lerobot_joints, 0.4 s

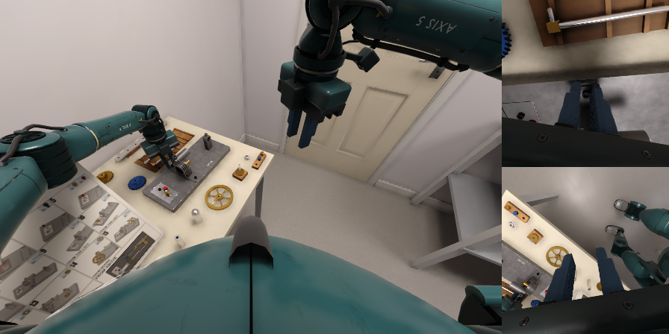R joints 101 33 -83 109 -76 99 -40, 395 -93 343, -1 1 -100, -88 -47 1, 28. L joints 72 28 -94 39 -86 72 52, 585 307 40, -6 -6 -100, 66 -75 0, 14. Torso joints 489. Base. Head 0 50. Camera 106 0 592, 64 0 -77, 0 -100 0
{"right_j1.pos": 100.8, "right_j2.pos": 32.5, "right_j3.pos": -82.5, "right_j4.pos": 108.9, "right_j5.pos": -76.3, "right_j6.pos": 99.3, "right_j7.pos": -39.9, "right_grip.pos": 25, "left_j1.pos": 71.7, "left_j2.pos": 28.0, "left_j3.pos": -94.3, "left_j4.pos": 39.1, "left_j5.pos": -86.3, "left_j6.pos": 72.0, "left_j7.pos": 52.1, "left_grip.pos": 13, "t1.pos": 488.9, "forward.pos": 0.0, "left.pos": 0.0, "turn_left.pos": 0.0, "pan.pos": 0.1, "tilt.pos": 50.1}

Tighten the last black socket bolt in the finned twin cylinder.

{"right_j1.pos": 100.8, "right_j2.pos": 32.5, "right_j3.pos": -82.5, "right_j4.pos": 108.9, "right_j5.pos": -76.3, "right_j6.pos": 99.3, "right_j7.pos": -39.9, "right_grip.pos": 25, "left_j1.pos": 72.7, "left_j2.pos": 33.5, "left_j3.pos": -97.6, "left_j4.pos": 48.3, "left_j5.pos": -84.7, "left_j6.pos": 66.0, "left_j7.pos": 110.7, "left_grip.pos": 12, "t1.pos": 489.1, "forward.pos": 0.0, "left.pos": 0.0, "turn_left.pos": 0.0, "pan.pos": 0.1, "tilt.pos": 50.1}
